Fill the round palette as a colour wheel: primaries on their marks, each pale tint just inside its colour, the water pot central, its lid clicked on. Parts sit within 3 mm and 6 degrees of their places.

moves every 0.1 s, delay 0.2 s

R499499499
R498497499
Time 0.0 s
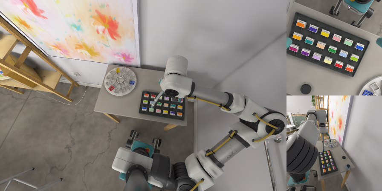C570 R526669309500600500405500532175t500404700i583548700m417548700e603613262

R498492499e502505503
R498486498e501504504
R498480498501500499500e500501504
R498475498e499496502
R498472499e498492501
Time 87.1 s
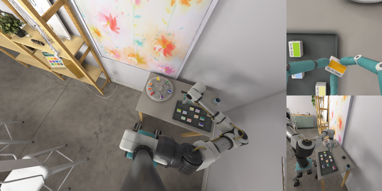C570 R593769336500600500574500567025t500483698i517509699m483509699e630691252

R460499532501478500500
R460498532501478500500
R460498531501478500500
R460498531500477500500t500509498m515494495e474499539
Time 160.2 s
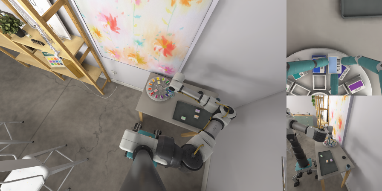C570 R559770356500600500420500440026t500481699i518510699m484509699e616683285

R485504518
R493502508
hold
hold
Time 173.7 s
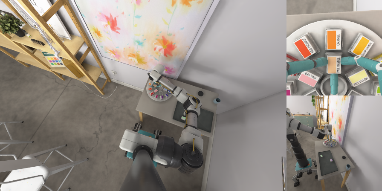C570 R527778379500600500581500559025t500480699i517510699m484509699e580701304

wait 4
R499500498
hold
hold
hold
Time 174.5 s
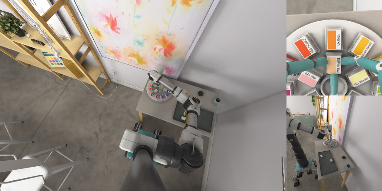C570 R527778379500600500581500559025t500481699i517510699m484509699e580701304

Rt500508498i490492496m508495497
Rt500503499i497497499m503498499
Rt500499500i501500500m499500500
Rt500499500i501501500m499501500
Rt500498500i501501500m498501500
Rt500498500i502501500m498501500
Rt500498500m498501500
Rm498501500
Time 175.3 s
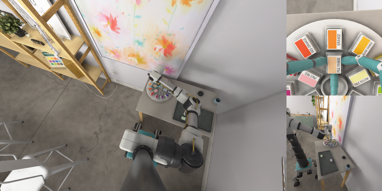C570 R527778379500600500581500559031t500478699i519511699m482510699e580701304

R499497500t500499500m498501500
R499490500e503493503
R500483498500499500500
R505484492500496500500
R511489483500492500500
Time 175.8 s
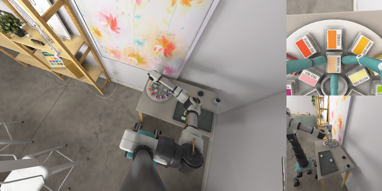C570 R527776379500600500581500559035t500476699i521512699m479512699e580701304

R521494470499488500500
R529496459499485500500
R534498453500483500500
R536498451500482500500e549497464
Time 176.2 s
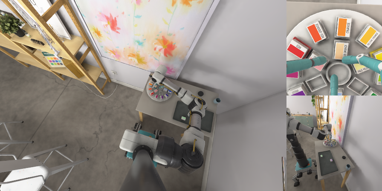C570 R532772372500600500574500567035t500476699i521512699m479512699e588699301

R536499451499482500500e547494463
R536499451499483500500e544492462
R535500451499483500500
R535499451499483500500
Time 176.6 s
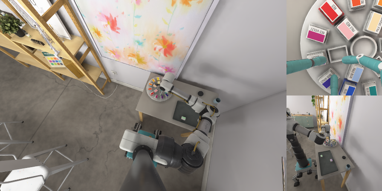C570 R545772355500600501557499582035t500476699i521512699m479512699e605699288

R535499452499483499500
R535499452499483499500
R535499451499482500500
R536499451499482500500
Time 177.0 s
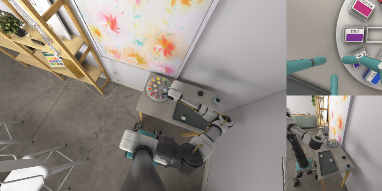C570 R558772337500600501538499592035t500476699i521512699m479512699e619696272

R536499451499482500500
R535500451499483500500e525476445
R535500452500483500500e522473443
R535500452500483500500
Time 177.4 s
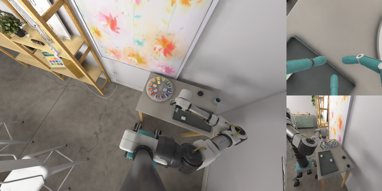C570 R571772319500600500516500599035t500476699i521512699m479512699e630690254

R532502455500483499500
R528504461499484499500
R520505472499487500500
R512505482499491500500
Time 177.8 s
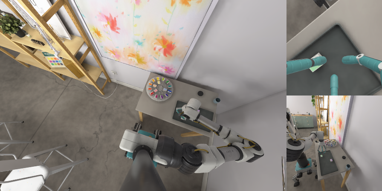C570 R584773303500600501495499600035t500476699i521512699m479512699e637681234

R505503491
hold
hold
hold
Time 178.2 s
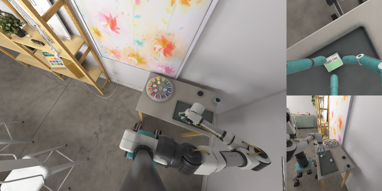C570 R588775297500600500484500599035t500476699i521512699m479512699e638677225

hold
hold
hold
R499499501
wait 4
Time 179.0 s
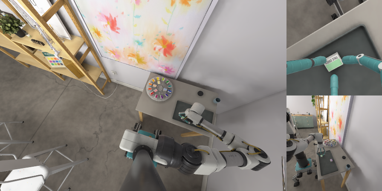C570 R588775297500600500484500599035t500476699i521512699m479512699e638677225

R497502498
R496506498
R497508498
R498509499
R499507499
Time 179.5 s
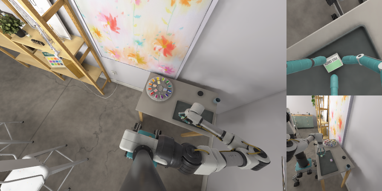C570 R588776297500600500484500599035t500476699i521512699m479512699e638678225

R499505499
hold
hold
hold
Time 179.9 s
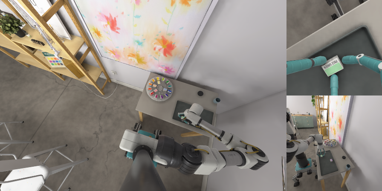C570 R588779297500600500484500599035t500476699i521512699m479512699e638679225

Rt500505500i496498500m504498500
hold
Rt500505500i496498500
Rt500501500i499500500m500499500
Rt500505498i494497498m506496498
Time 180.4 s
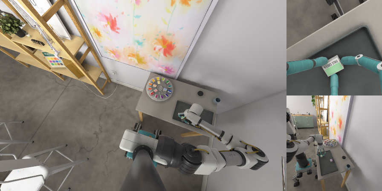C570 R588779297500600500484500599029t500479699i518510699m482511699e637679225

Rt500509497i489493496m512493496
Rt500511497i487492495m515491495
Rt500508498i490494497m512492496
R499495500t500506498i493496498m509493497
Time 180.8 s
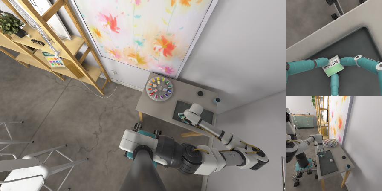C570 R588779297500600500484500599026t500481699i516509699m483511699e637679225

R499487500
R496480504500498500500
R492477513500494500500
R486479526500490500500
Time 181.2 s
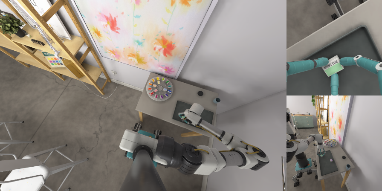C570 R588777297500600500484500599026t500481699i516509699m483511699e638678225

R480484540500486500500
R475489550500484500500e492513551
R473493555500483500500e488513557
R472496555500482500500e485512556
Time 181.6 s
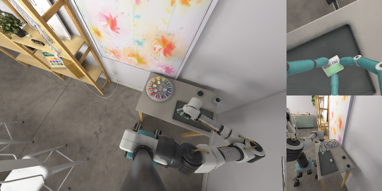C570 R583770307500600500471500596026t500481699i516509699m483511699e637680233

R472498555500482500500e481512555
R472498555501482499500e479509553
R472498555501483499500
R472499554501483500500
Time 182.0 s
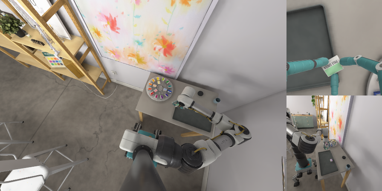C570 R573770327500600499450501587026t500481699i516509699m483511699e632685255

R473499554501483500500i492496498m508492497
R473499555501483500500
R473498555501482500500
R472499555500482500500
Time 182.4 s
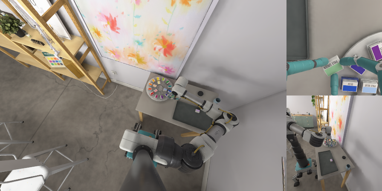C570 R564769347500600500433500574026t500481699i516509699m482510699e622687274

R473500555501483500500
R474501552501483500500
R476502547501483500500m510493496e461496535
R481503538501485500500t500509498i491495497m512493496e467495528
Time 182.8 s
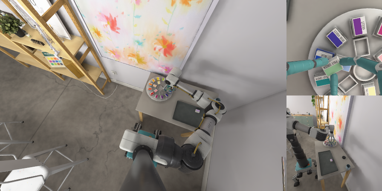C570 R555770368500600499418500557026t500480699i515509699m482510699e609687291

R486504525501489500500m512492496
R493503514
R497501505501497499500i490494497
hold
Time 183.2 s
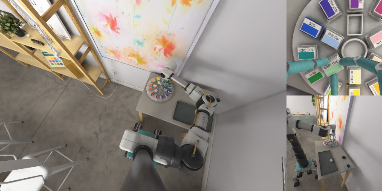C570 R549771380500600499409500542026t500481699i515509699m482510699e597686302

hold
Rt500507499i494496498m509493497
hold
Rt500507498
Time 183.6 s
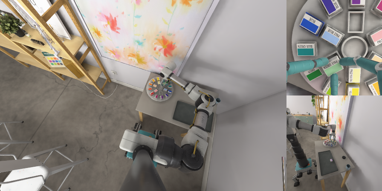C570 R549772381500600500409500541025t500481699i515509699m482510699e595686303

hold
hold
R499499498
hold
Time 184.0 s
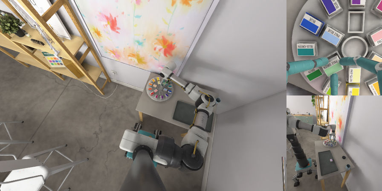C570 R549772381500600500409500541026t500480699i516509699m482510699e595686303

hold
hold
R499502500
R500506500
R499509500
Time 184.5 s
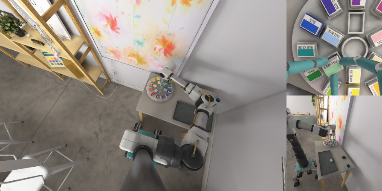C570 R549772381500600500409500541026t500480699i516509699m482510699e595686303

R499509500
R499508500
R499506499
hold
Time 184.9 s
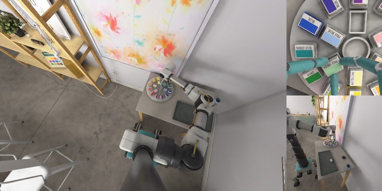C570 R549775381500600500409500541026t500480699i516509699m482510699e594687302

hold
hold
Rt500505498i496497498m507495497
Rt500502499i498499499m502498499
Rt500499500i500501500m499500500
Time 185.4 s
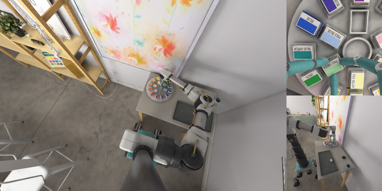C570 R549777381500600500409500541026t500480699i516509699m482510699e594688302

Rt500499500i501501500m499501500
Rt500498500i502501500m499501500
Rt500498500i502501500m498501500
Rt500498500i502501500
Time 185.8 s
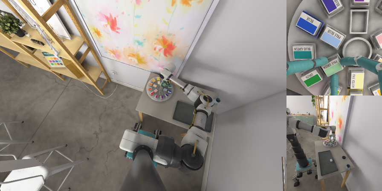C570 R549777381500600500409500541029t500479699i517510699m481511699e594688302

Ri503501500m499500500
R499498499t500499500
R499491499i502501500
R500484498500501500500
R507484493500504500500
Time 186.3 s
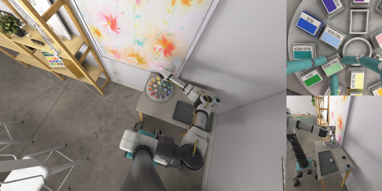C570 R549777381500600500409500541035t500476699i520511699m479512699e594688302

R516491485500508500500
R529496473500512500500
R540498463500515500500e542499465
R547498456500517500500e547497458
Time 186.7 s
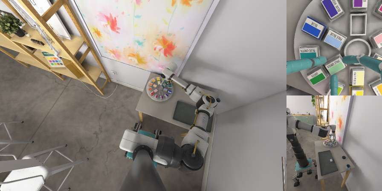C570 R552772379500600500411500545036t500476699i521512699m479512699e598687300

R549499454500518500500
R548499455500518500500
R548499456499517500500
R548499455499517500500
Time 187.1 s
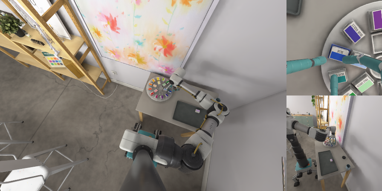C570 R568772365500600501422500562036t500476699i521512699m479512699e614686286

R548499455499517500500
R548498455500518500500
R548498455500518500500e526487447
R548499455499517500500e523485447
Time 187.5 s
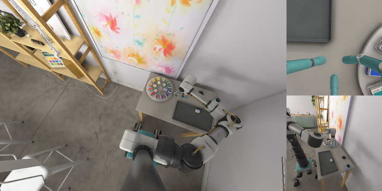C570 R585772349500600500437500578036t500476699i521512699m479512699e626685267

R548499455499517500500e519484448
R548500455499517500500e516484448
R548500456500518500500
R544502459500517500500
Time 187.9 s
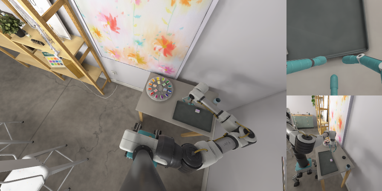C570 R603772333500600500456500590036t500476699i521512699m479512699e635680248

R538503464500516500500
R527504474500513499500
R517505483500509499500
R507503492
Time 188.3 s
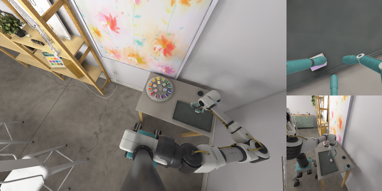C570 R619773318499600500476499597036t500476699i521512699m479512699e638675231

hold
hold
hold
R499504500
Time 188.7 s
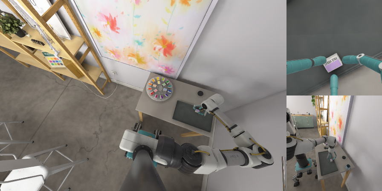C570 R624775314500600501484500599036t500476699i521512699m479512699e638673227

R500509500500501500500
R500512500
R499510500
R498506499500500500500
hold
